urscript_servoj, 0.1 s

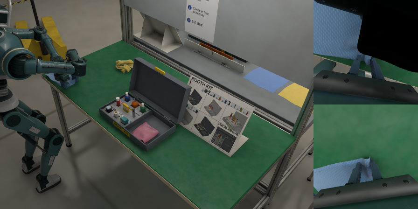R joints 74 29 -97 98 -102 77 64, 417 -81 813, -5 3 -100, 12 -99 -4, 27. L joints 77 -5 -105 93 -106 80 -70, 320 -97 813, 5 5 -100, 14 -99 -4, 29. Torso joints 392. Base. Camera -365 -1763 2094, 52 55 -65, 74 -68 1
servoj([1.2973, 0.5005, -1.6914, 1.7165, -1.7890, 1.3472, 1.1239]) # right
rq_move(193) # right
servoj([1.3406, -0.0870, -1.8318, 1.6226, -1.8579, 1.4044, -1.2256]) # left
rq_move(188) # left
set_torso([0.392])
set_base([0.000, 0.000, 0.0000])

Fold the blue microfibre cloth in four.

servoj([1.2969, 0.4930, -1.6907, 1.7161, -1.7893, 1.3478, 1.1301]) # right
rq_move(205) # right
servoj([1.3413, -0.0819, -1.8380, 1.6258, -1.8561, 1.4103, -1.2267]) # left
rq_move(200) # left
set_base([0.000, 0.000, 0.0001])
